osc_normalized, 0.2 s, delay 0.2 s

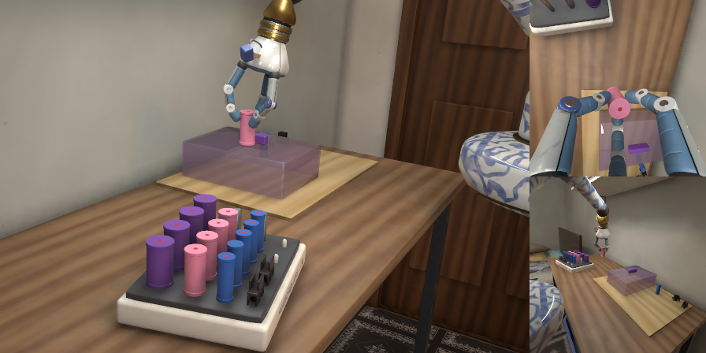R 558 389 200, 16 20 -97, 91 -41 7, 24, tips 0 -19 146, 17 10 146, -18 10 146. Base. Camera -3 1322 445, 46 -83 -31, -86 -50 6

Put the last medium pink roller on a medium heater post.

[-0.138, 0.252, 0.002, 0.013, -0.008, 0.125, 0.87, 0.000, 0.000, 0.000, 0.000, 0.000, 0.000, 0.000, 0.000, 0.000, 0.000, 0.000, 0.000]
